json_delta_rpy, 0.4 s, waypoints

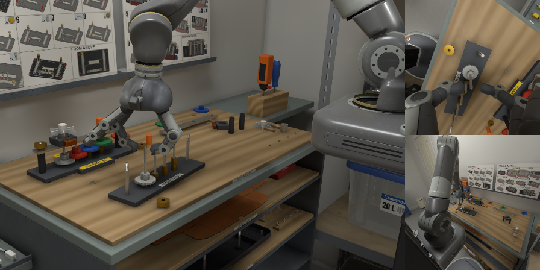R 493 300 991, 6 1 -100, 93 35 6, 28, tips 0 -27 158, 30 124 157, 0 25 160, -30 124 158. Base. Camera -183 1071 1375, 53 -79 -32, -82 -57 4

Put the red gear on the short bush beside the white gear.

{"arm": {"position": {"x": 56.7, "y": -49.5, "z": 31.4}, "rotation": {"roll": -0.1, "pitch": 0.2, "yaw": -0.1}, "thumb": {"thumb_x": 0.0, "thumb_y": -0.1, "thumb_z": 0.1}, "index": {"index_x": 0.0, "index_y": -0.8, "index_z": 0.9}, "middle": {"middle_x": 0.0, "middle_y": -0.7, "middle_z": -0.1}, "ring": {"ring_x": 0.0, "ring_y": 1.5, "ring_z": -1.6}}, "base": {"forward": 0.0, "left": 0.0, "turn_left": 0.1}}
